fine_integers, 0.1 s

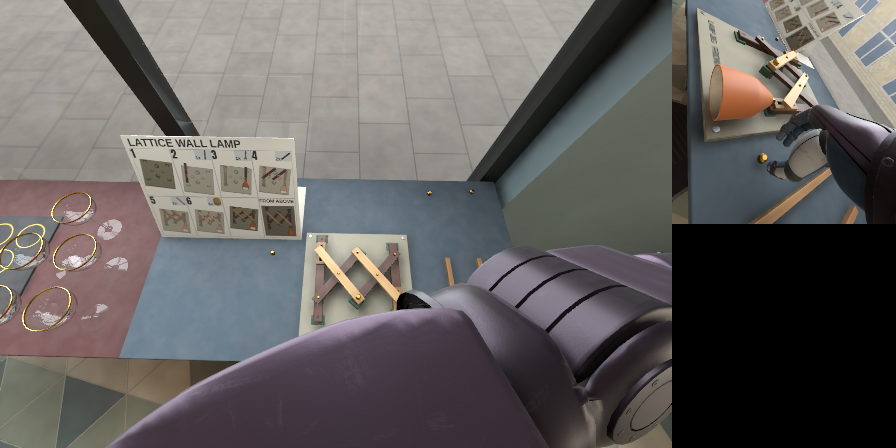R 87 -283 54, 0 0 -100, 95 32 0, 28, tips 12 19 105, 20 60 105, 6 59 105, -9 34 55, -18 33 50. Base. Head -22 63. Camera 107 -27 750, 42 -17 -89, -38 -92 0
8685,-28310,5385,18326,25485,17,2798,1246,1902,10450,2006,5970,10498,554,5949,10491,-856,3394,5535,-1802,3254,5019,0,0,0,-3901,10983

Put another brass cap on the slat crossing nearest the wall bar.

8779,-28264,4658,18315,25484,18,2836,1253,1852,10466,2008,5965,10500,552,6022,10508,-852,3405,5479,-1728,3253,4951,1,1,0,-3894,10983
